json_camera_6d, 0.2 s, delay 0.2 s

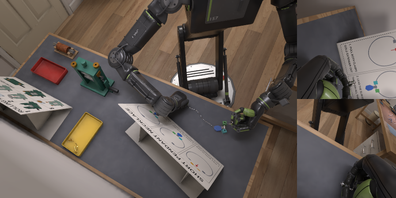R 133 31 1104, 9 44 89, 63 -72 29, 0, tips 18 35 105, 19 55 107, 6 43 70, -10 40 62, -21 39 56. L 323 89 909, -99 8 14, -11 -97 -22, 0, tips 17 -39 105, 19 -51 108, 7 -45 62, -10 -42 56, -22 -41 51. Base. Camera 1871, -12 -41 -90
{"right": {"position": [0.133, 0.031, 1.104], "rotation": [-0.768, -0.539, 0.345, 0.633, -0.719, 0.286], "gripper": 0.000, "thumb": [0.018, 0.035, 0.105], "index": [0.019, 0.055, 0.107], "middle": [0.006, 0.043, 0.070], "ring": [-0.010, 0.040, 0.062], "little": [-0.021, 0.039, 0.056]}, "left": {"position": [0.323, 0.089, 0.909], "rotation": [-0.115, 0.229, -0.967, -0.110, -0.970, -0.217], "gripper": 0.000, "thumb": [0.017, -0.039, 0.105], "index": [0.019, -0.051, 0.108], "middle": [0.007, -0.045, 0.062], "ring": [-0.010, -0.042, 0.056], "little": [-0.022, -0.041, 0.051]}, "base": [0.000, 0.000, 0.000]}

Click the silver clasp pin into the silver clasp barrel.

{"right": {"position": [0.133, 0.028, 1.099], "rotation": [-0.769, -0.539, 0.345, 0.633, -0.719, 0.287], "gripper": 0.000, "thumb": [0.019, 0.046, 0.101], "index": [0.021, 0.044, 0.102], "middle": [0.007, 0.043, 0.066], "ring": [-0.010, 0.041, 0.058], "little": [-0.021, 0.040, 0.054]}, "left": {"position": [0.323, 0.089, 0.909], "rotation": [-0.115, 0.229, -0.967, -0.110, -0.970, -0.217], "gripper": 0.000, "thumb": [0.021, -0.059, 0.092], "index": [0.023, -0.032, 0.092], "middle": [0.007, -0.045, 0.062], "ring": [-0.011, -0.042, 0.056], "little": [-0.021, -0.041, 0.052]}, "base": [0.000, 0.000, 0.000]}
